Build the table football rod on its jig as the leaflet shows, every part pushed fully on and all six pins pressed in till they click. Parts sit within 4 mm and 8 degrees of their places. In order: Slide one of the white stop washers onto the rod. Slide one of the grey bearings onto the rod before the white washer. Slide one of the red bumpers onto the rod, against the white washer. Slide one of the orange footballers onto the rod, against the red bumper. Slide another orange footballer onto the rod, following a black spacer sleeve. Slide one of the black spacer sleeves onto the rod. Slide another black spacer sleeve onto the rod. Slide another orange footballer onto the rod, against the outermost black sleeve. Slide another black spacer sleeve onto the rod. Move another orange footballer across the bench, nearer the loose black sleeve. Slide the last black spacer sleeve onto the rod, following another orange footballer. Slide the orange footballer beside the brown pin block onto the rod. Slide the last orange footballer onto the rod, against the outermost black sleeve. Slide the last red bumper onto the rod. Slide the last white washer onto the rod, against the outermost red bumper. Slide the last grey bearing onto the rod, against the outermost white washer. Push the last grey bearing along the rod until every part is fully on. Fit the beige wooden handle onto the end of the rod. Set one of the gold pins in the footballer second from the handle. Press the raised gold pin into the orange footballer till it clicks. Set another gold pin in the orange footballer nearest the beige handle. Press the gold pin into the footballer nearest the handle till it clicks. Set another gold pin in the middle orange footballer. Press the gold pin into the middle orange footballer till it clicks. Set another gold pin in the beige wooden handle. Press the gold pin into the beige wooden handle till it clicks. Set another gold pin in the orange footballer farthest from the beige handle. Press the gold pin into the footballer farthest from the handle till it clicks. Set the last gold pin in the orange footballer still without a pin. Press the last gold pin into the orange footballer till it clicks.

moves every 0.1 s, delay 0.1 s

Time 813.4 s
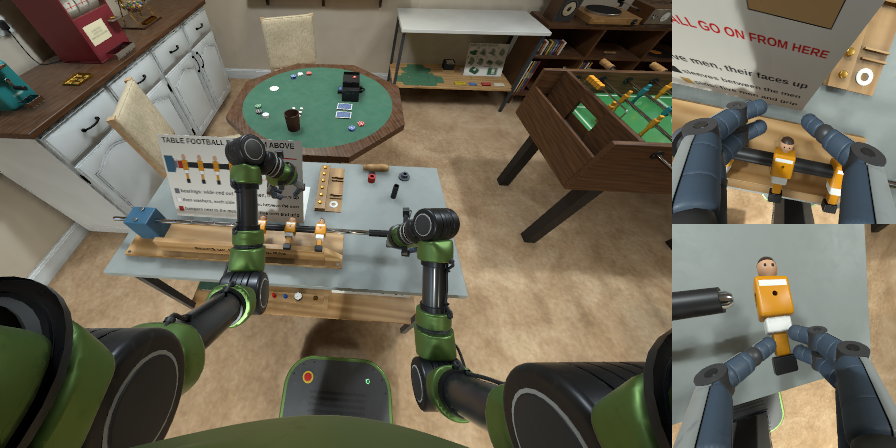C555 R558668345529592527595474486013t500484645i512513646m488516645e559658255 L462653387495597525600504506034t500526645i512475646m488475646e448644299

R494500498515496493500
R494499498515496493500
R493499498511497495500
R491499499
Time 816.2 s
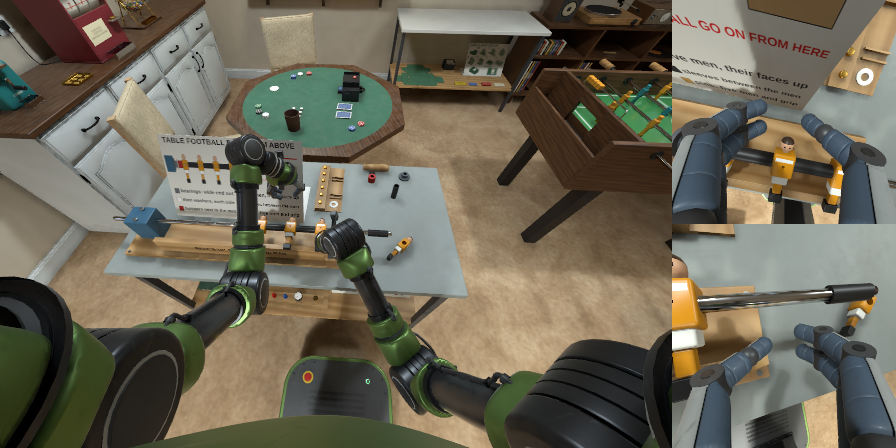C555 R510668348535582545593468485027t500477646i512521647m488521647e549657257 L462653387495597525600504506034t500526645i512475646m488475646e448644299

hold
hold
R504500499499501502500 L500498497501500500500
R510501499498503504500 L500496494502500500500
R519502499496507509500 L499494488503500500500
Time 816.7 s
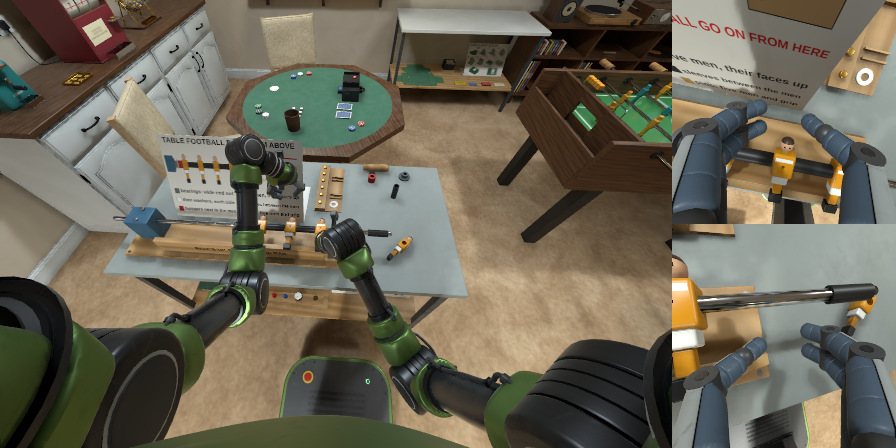C555 R511668348535582545594468485034t500474646i512525647m488525647e549657257 L462653387495597525600504506034t500526645i512475646m488475646e448644299

R527503499494510512500 L499491483505499500500
R537505498493514517500 L498488478507499500500
R546507497492518520500 L497486473509499500500
R554510493495523522500 L496484471509499501500
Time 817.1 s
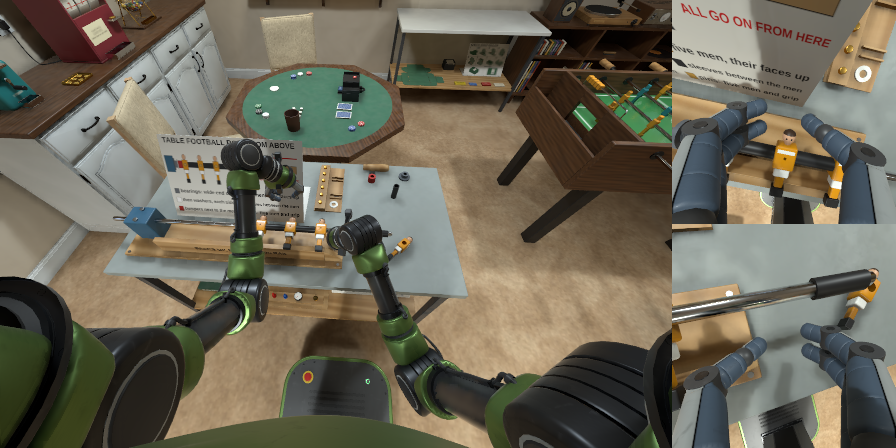C555 R518669348528589536595479477034t500474646i512525647m488525647e552658256 L461650383495595530600503507034t500526645i512475646m488475646e448647294

R558512490498527521500 L496484469510499501500
R558512490501530518500 L496484470509499501500
R555512493503530515500 L496485471509499500500
R547511498503526512500 L497487475507499500500
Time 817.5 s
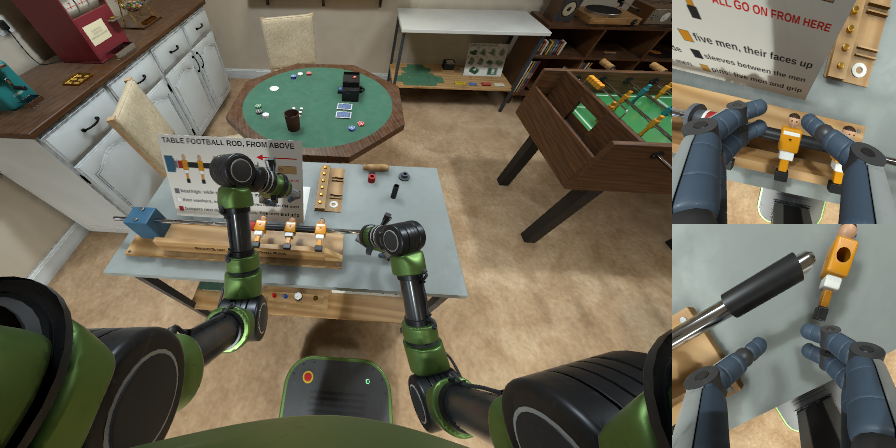C555 R536673346514596526587501451034t500474646i512525647m488525647e558659247 L460645373494591541600503508034t500526645i512475647m488475646e448652285

R537509502504521509500 L497490480506499500500
R524506503503514505500 L499493487
L499496494502500500500
hold
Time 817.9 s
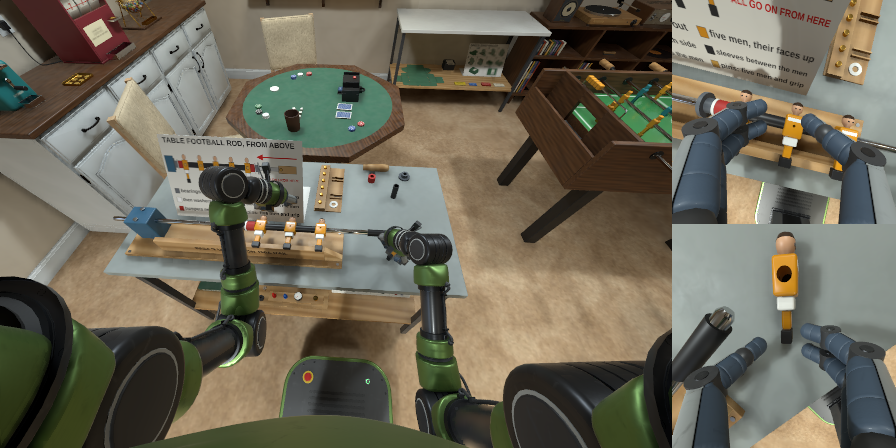C555 R550676346508596526570513430034t500474646i512525647m488525647e559659240 L459641366493588548600503509034t500526645i512475646m488475646e448654278

hold
R500499499500500500500
hold
hold
R499507501
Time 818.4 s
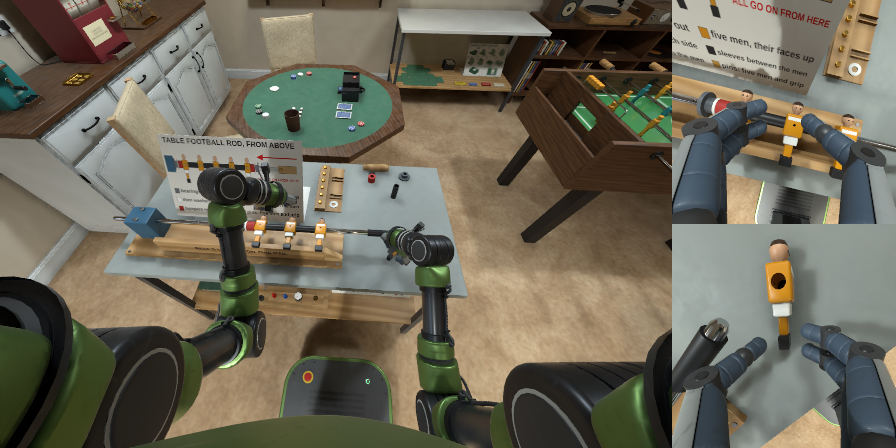C555 R551677346509596526568513428034t500474646i512525647m488525647e559659240 L459641366493587548600502509034t500526645i512475646m488475646e448654278

R499514502
R499520502
R500520501
R500518500
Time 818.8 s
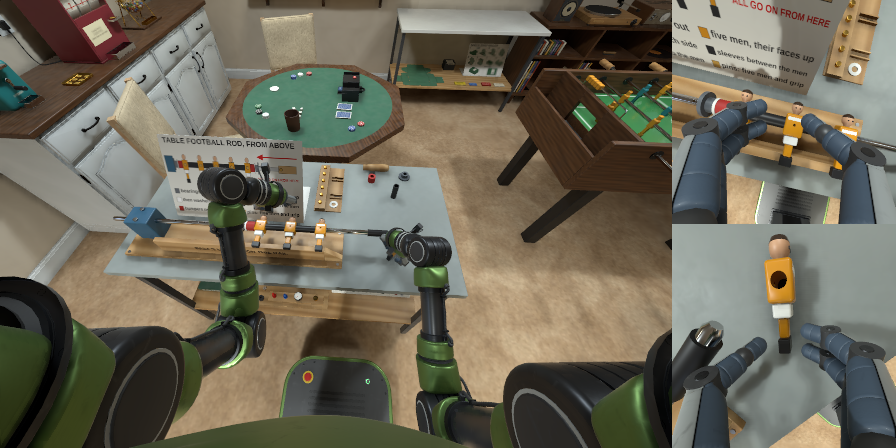C555 R551680347509596526568513428034t500474646i512525647m488525647e559659239 L459641366493587548600502509034t500526645i512475646m488475646e448654278

R500514499
R500508499
hold
hold
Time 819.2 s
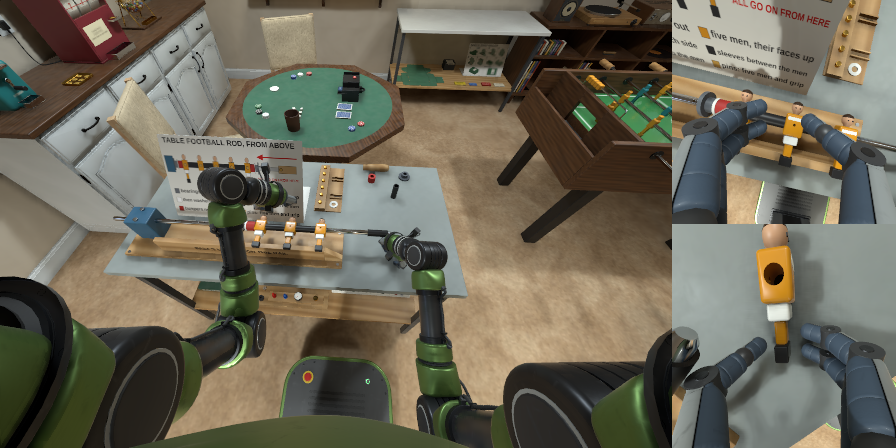C555 R551686347509596526568513428034t500474646i512525647m488525647e559659237 L459641366493587548600502509034t500526645i512475646m488475646e448654278

hold
Rt500505500i500496500m500495500
Rt500506500i500495500m500494500
Rt500506500i500495500m500494500
Rt500506500i500495500m500494500
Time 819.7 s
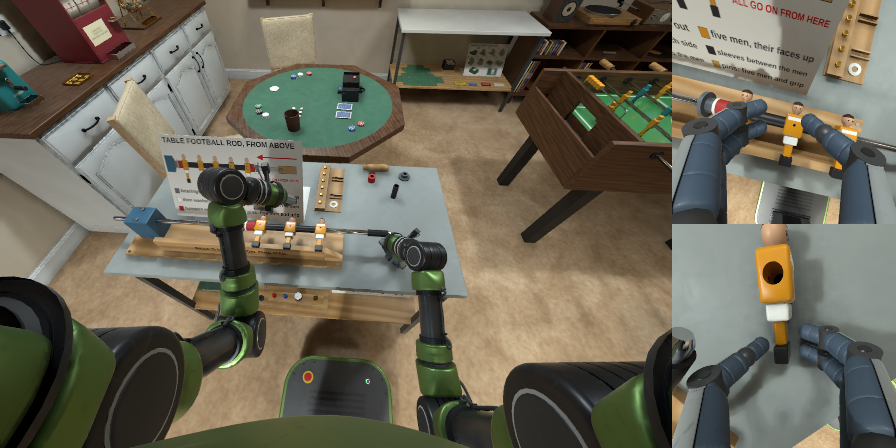C555 R551686347509596526568513428027t500477646i512522647m488522647e559659237 L459641366493587548600502509034t500526645i512475646m488475646e448654278

Rt500506500i500495500m500494500
Rt500506500i500495500m500494500
Rt500506500i500495500m500494500
Rt500501500i500495500m500497500
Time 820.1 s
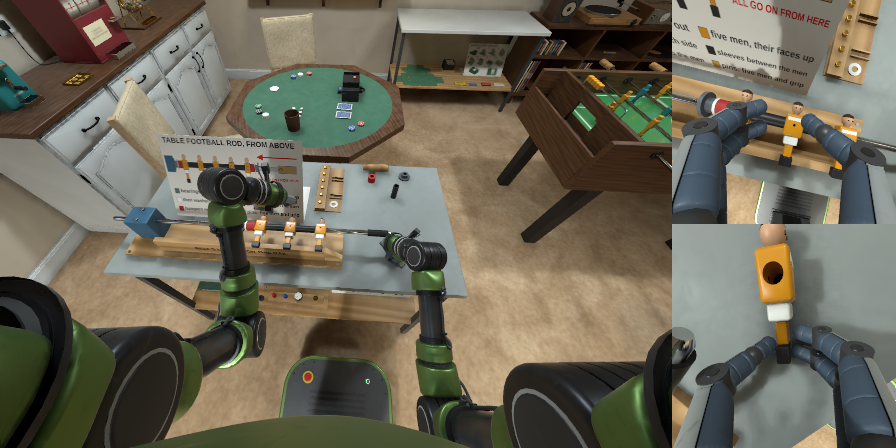C555 R551686347509596526568513428014t500484646i512516647m488515647e559659237 L459641366493587548600502509034t500526645i512475646m488475646e448654278

Ri500495500m500499499
Rt500505498i500498499m500495498
Rt500512496i500495498m500491497
Rt500517493i500491496m500487496
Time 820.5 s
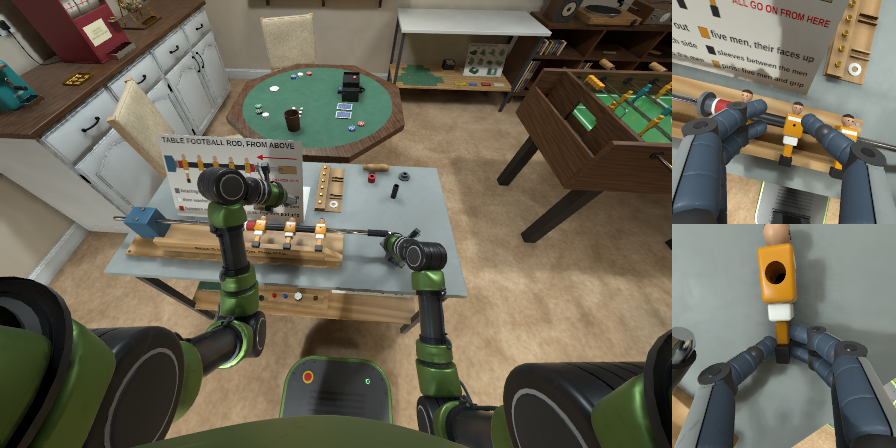C555 R551686347509596526568513428011t500485646i512513647m488514647e559659237 L459641366493587548600502509034t500526645i512475646m488475646e448654278

R500499499t500518492i500488495m500485494
R500494499
R500488499500499500500t500516493
R499477496500497498500
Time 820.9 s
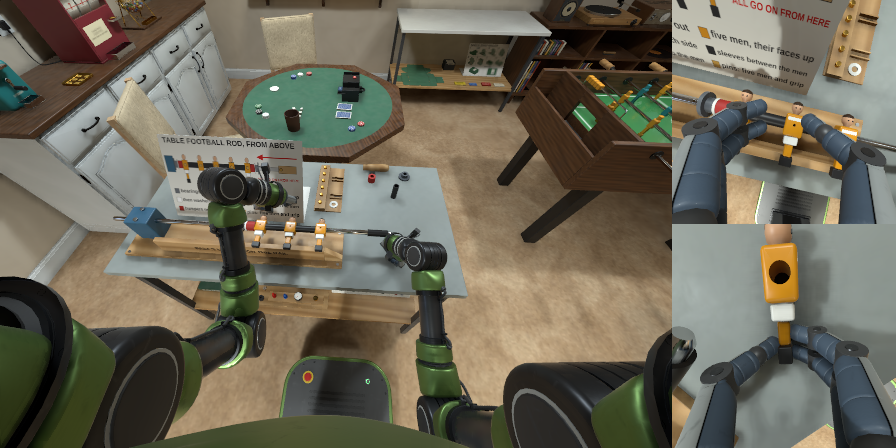C555 R551686347509596526568513428008t500488645i512513647m488513647e559659237 L459641366493587548600502509034t500526645i512475646m488475646e448654278

R498467492499495495500
R495455491499490489500
R493447495498487484500
R490447509498484478500
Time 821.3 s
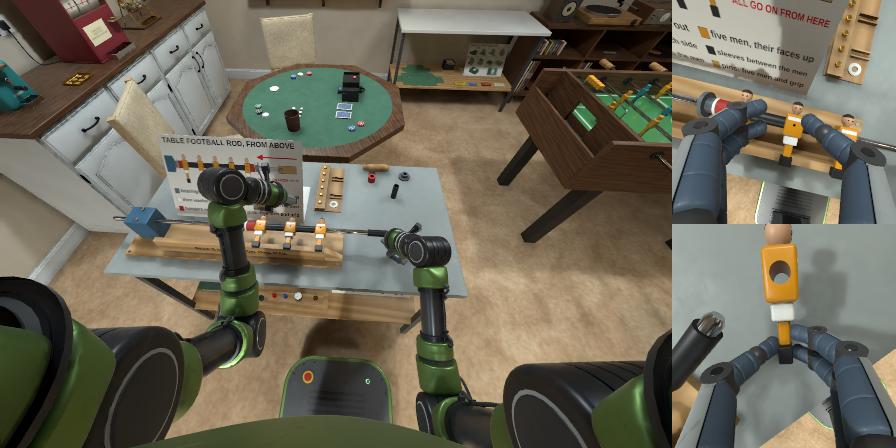C555 R550676345512596526572509432008t500488645i512513647m488513647e559659240 L459641366493587548600502509034t500526645i512475646m488475646e448654278

R489453526498483475500 L500500499
R487466542497482474500
R486479551496483474500
R485493553494484475500
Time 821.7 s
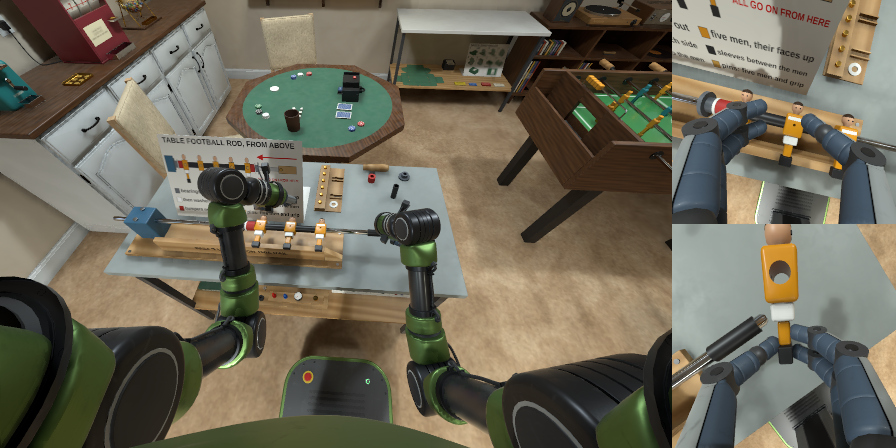C555 R547660352532590529584487447008t500488645i512513647m488513647e557658258 L459641366493587548600502509034t500526645i512475646m488475646e448654278

R485503553491484475500
R483513554488482474500
R482519556484480473500t500515493i500487494
R481524556481478471500
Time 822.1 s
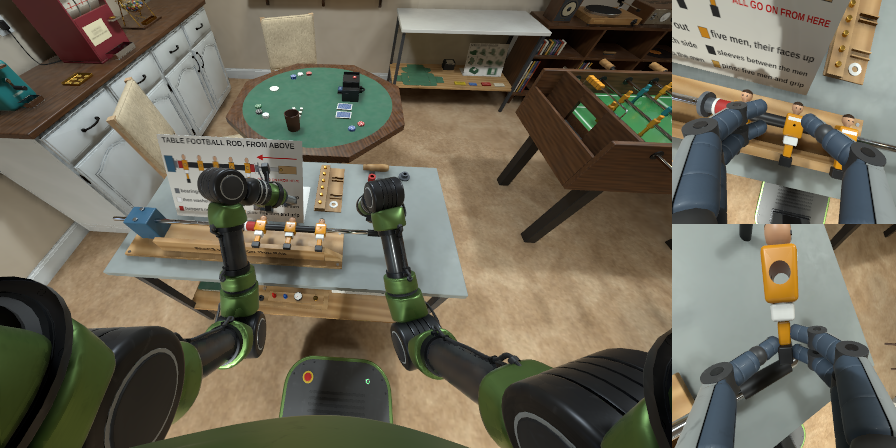C555 R543660370553580529584457466008t500488645i512513647m488513647e549652277 L459641366493587548600502509034t500526645i512475646m488475646e448654278

R481525554479477470500
R482524549478476470500
R483521542478477473500
R487516532482480478500
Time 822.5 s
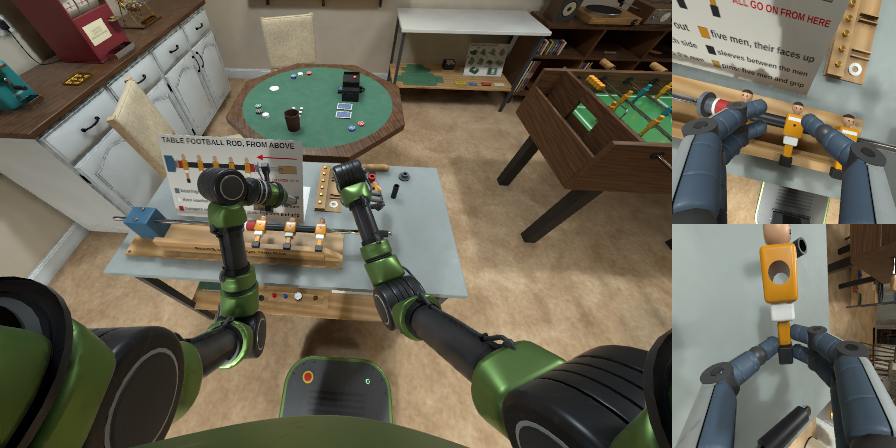C555 R537668389571564527567426500008t500488645i512513647m488513647e539639295 L459641366493587548600502509034t500526645i512475646m488475646e448654277

R491512523486484484500
R496507512492490491500
hold
R500500501
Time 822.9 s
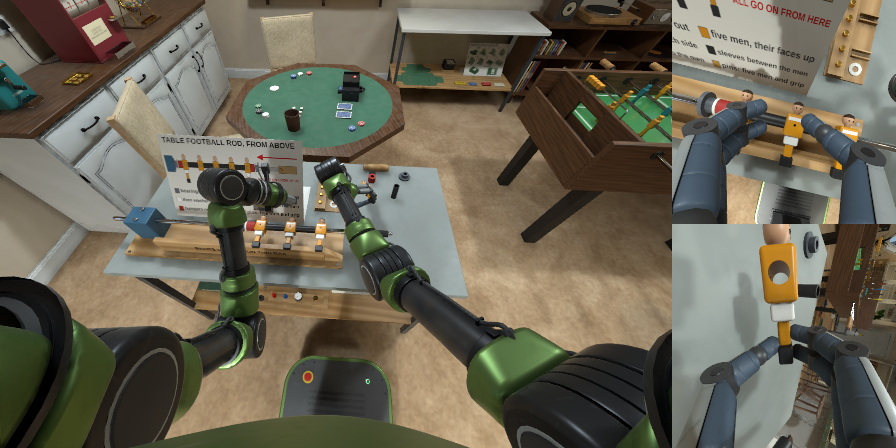C555 R533672399579553531546415527008t500488645i512513647m488513647e532627306 L459641366493587548600502509034t500526645i512475646m488475646e448654277

hold
hold
hold
R501507498499500497500
R501514497499500495500
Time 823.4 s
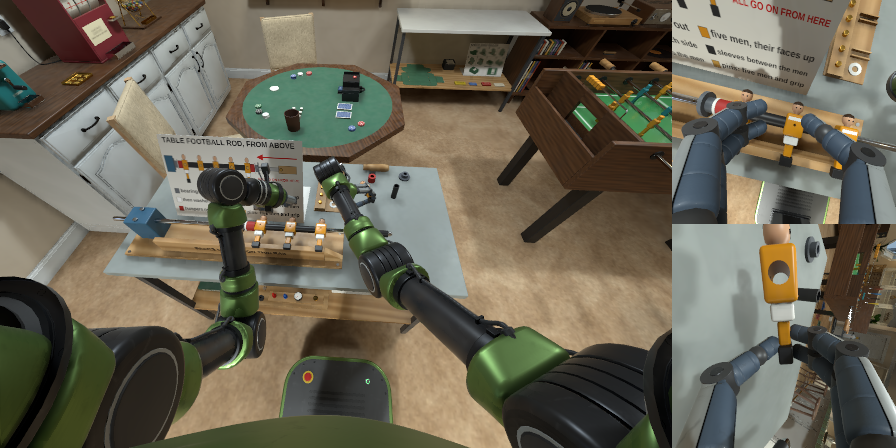C555 R533673399579553532545415528008t500488645i512513647m488513647e531627307 L459641366493587548600502509034t500526645i512475646m488475646e448654277

R501522497499500495500
R501524498
R501522499
R501517498500500500500
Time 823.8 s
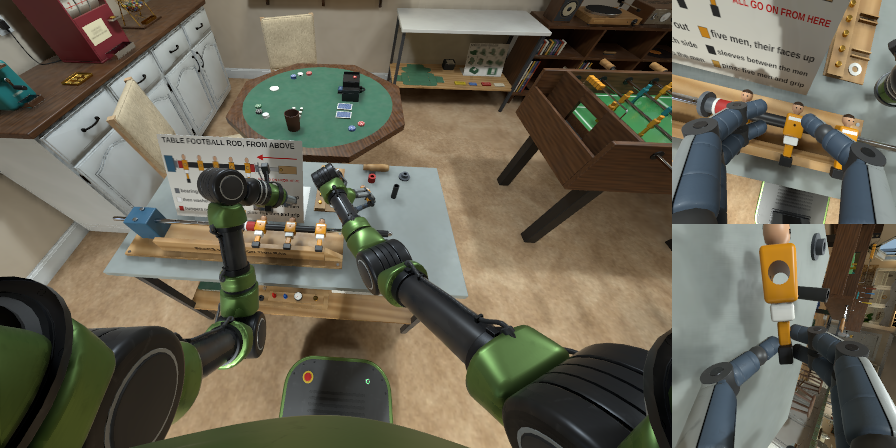C555 R533679399581549531541413529008t500488645i512513647m488513647e530625308 L459641366493587548600502509034t500526645i512475646m488475646e448654277

R501510499
hold
R501500499
hold
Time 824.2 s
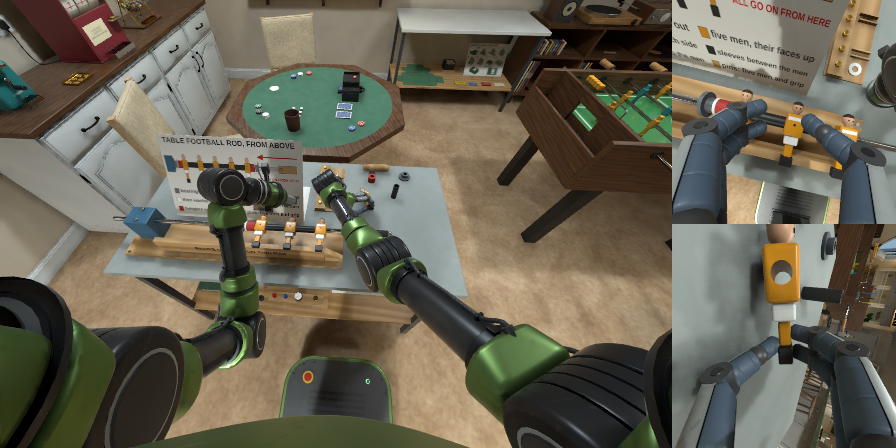C555 R533684399582549531541413529008t500488645i512513646m488513647e529623309 L459641366493587548600502509034t500526645i512475646m488475646e448654277

hold
Rt500511496i500489496m500488495
Rt500504499i500496499m500496499
Rt500499500i500501500m500501500
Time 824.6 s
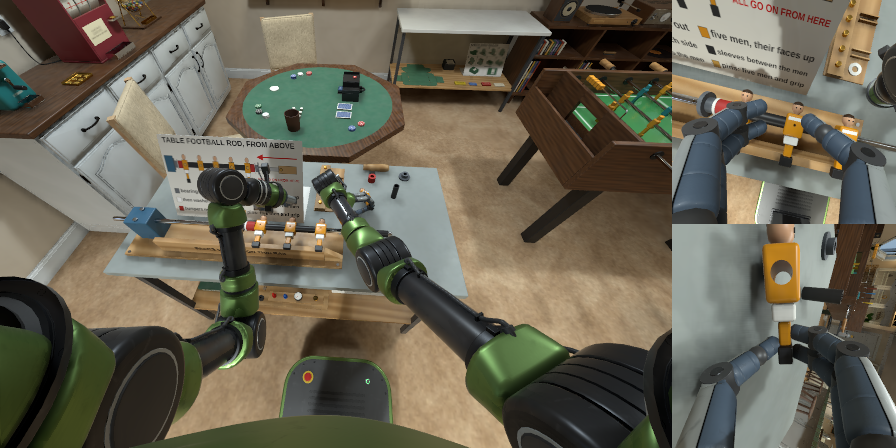C555 R533684399582549531541413529008t500488645i512513647m488513647e529623309 L459641366493587548600502509034t500526645i512475646m488475646e448654277

Rt500498500i500502500m500502500
Rt500497500i500503500m500503500
Rt500496500i500504500m500504500
Rt500492500i500507500m500507500
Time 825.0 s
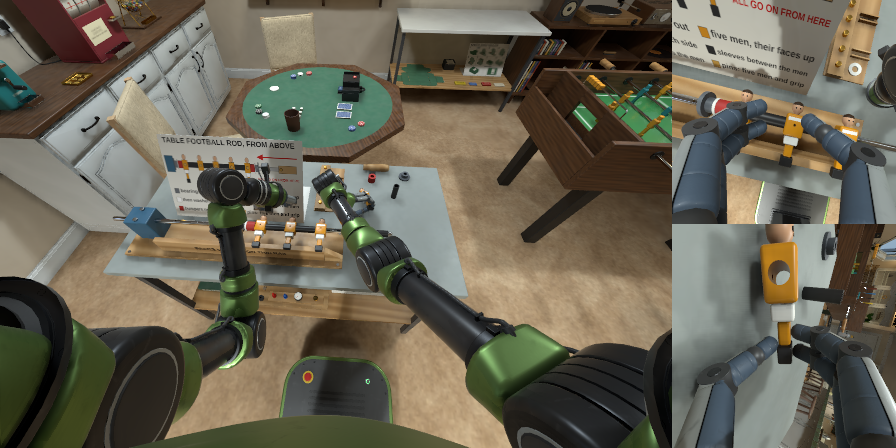C555 R533684399582549531541413529015t500484646i512516647m488516648e529623309 L459641366493587548600502509034t500526645i512475647m488475646e448654277

Ri500505500m500506499
Rm500503499
hold
R500499498
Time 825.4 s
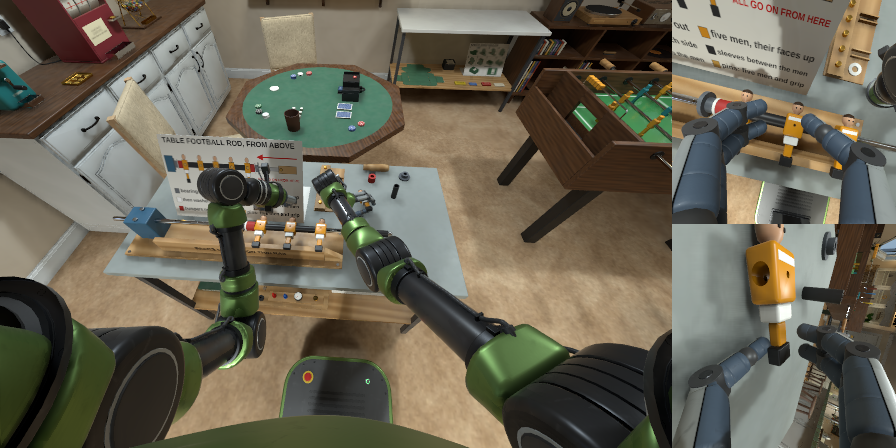C555 R533684399582549531541413529027t500477646i512521647m488522647e529623309 L459641366493587548600502509034t500526645i512475646m488475646e448654277

R497499497
R493499496
R487498494
R483496493
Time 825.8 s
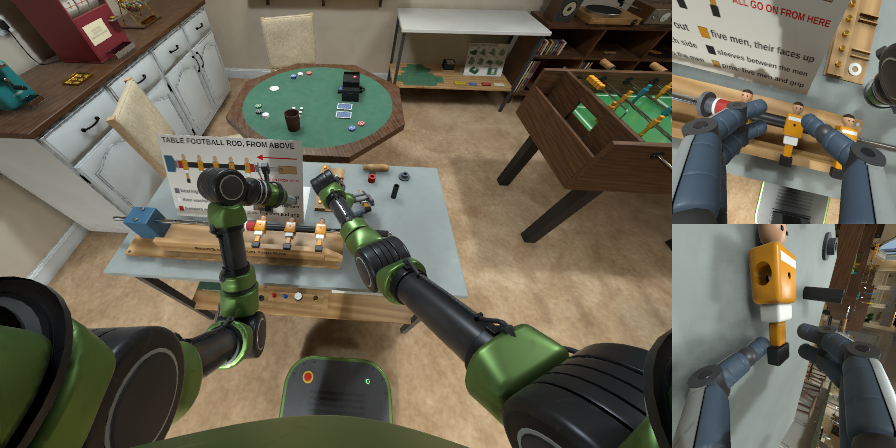C555 R532684398582549531541413529028t500477646i512522647m488522647e529623309 L459641366493587548600502509034t500526645i512475646m488475646e448654277

R486488493
R491480495
R497477497
R500480498
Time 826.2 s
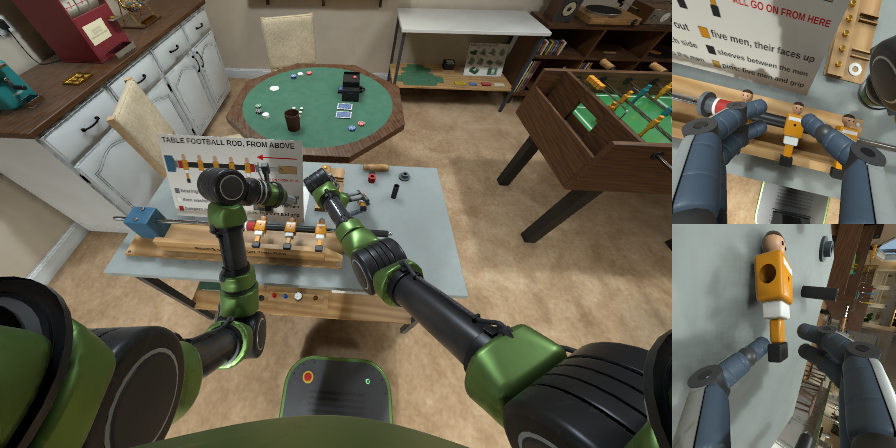C555 R527680397581549531541413529028t500477646i512522647m488522647e527624308 L459641366494587548600502509034t500526645i512475646m488475646e448654277

R501488498
hold
hold
R501499499
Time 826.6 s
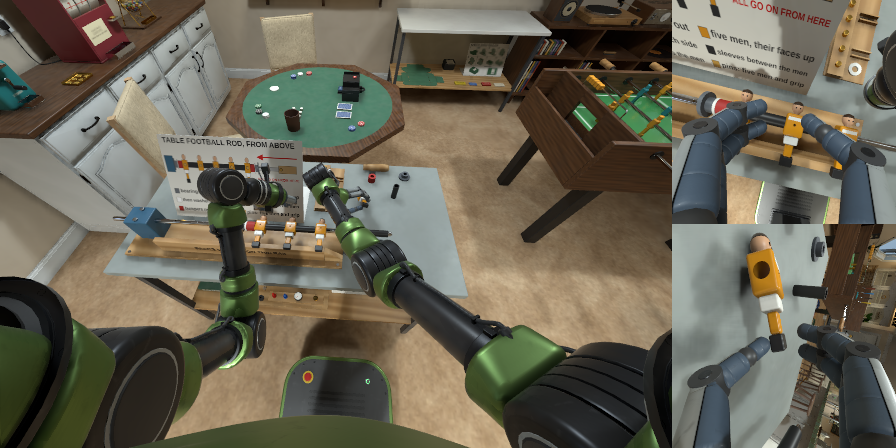C555 R527676396581549531541413529028t500477646i512522647m488522647e527625307 L459641366493587548600502509034t500526645i512475646m488475646e448654277

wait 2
R502504499499501503500t500497500i500503500m500503500
R502509499498501506500
R504513500496501511500
R505514500495501515500
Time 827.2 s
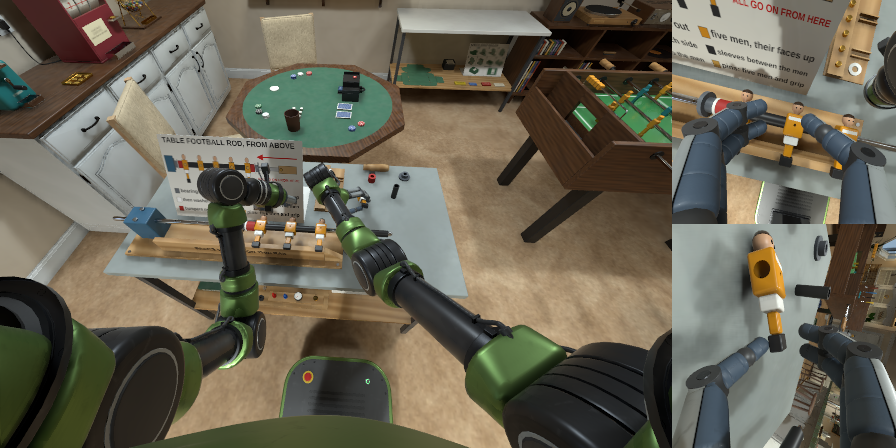C555 R527677397580551530543415530032t500475646i512524647m488524647e528624307 L459641366494587548600502509034t500526645i512475646m488475646e448654277

R506513500494501519500
R506511500493501521500
R505508500493501522500
R504505500493501523500
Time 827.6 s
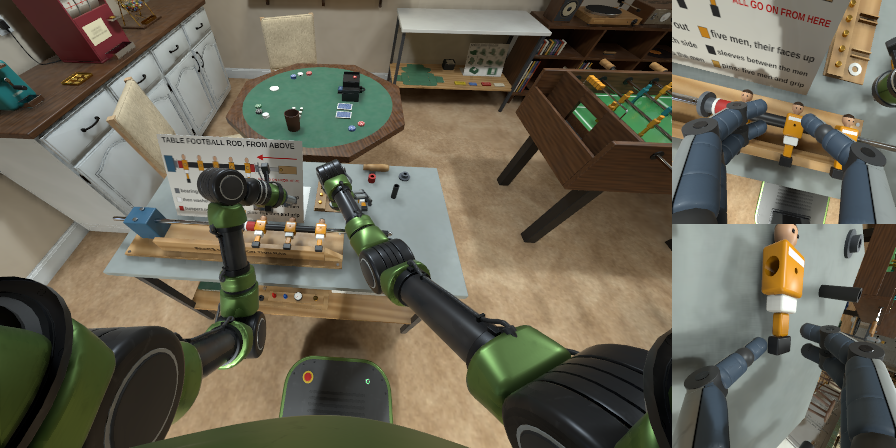C555 R528682397569568525559427535034t500474646i512525647m488525647e532625308 L459641366494587548600502509034t500526645i512475646m488475646e448654277

R503502500493501523500
R503501499492501523500
R503501499492502522500
R503502499492502522500
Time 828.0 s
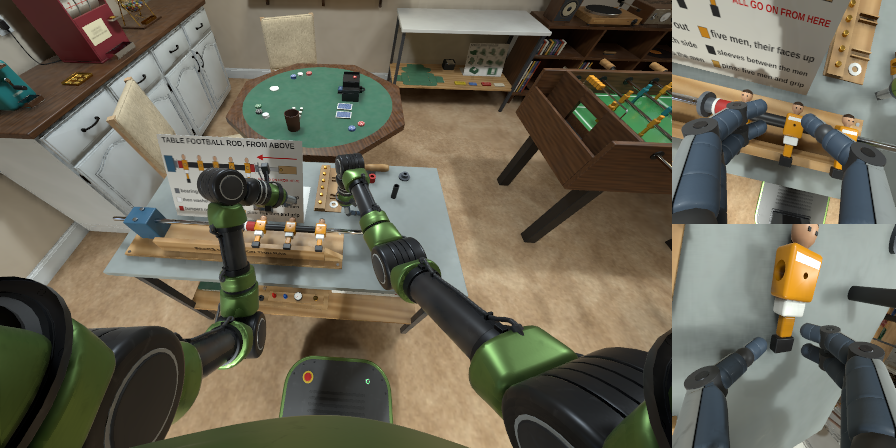C555 R529684397549585518576448539034t500474646i512525647m488525647e539626311 L459641366494587548600502509034t500526645i512475646m488475646e448654277

R503502499493502522500
R503501500493501523500
R504498500493501522500
R504494500493501521500
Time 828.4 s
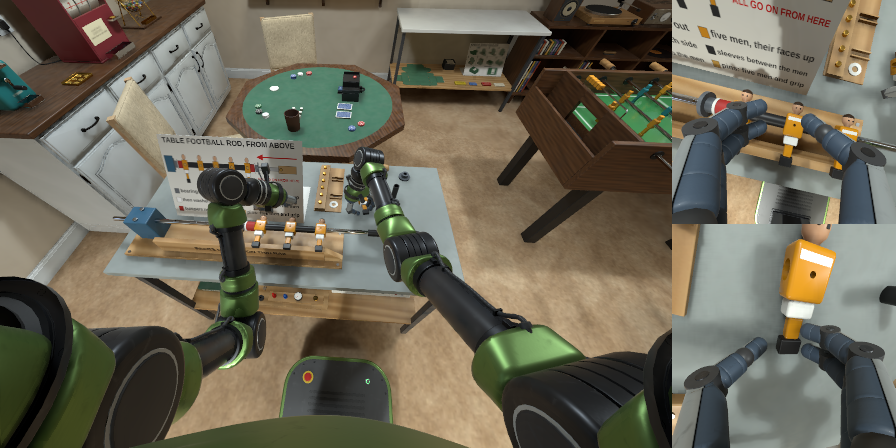C555 R529686397526596509587473541034t500474646i512525647m488525647e546624314 L459641366493587548600502509034t500526645i512475646m488475646e448654277

R505487500494501518500
R505482500495501515500
R505477501
R504478500
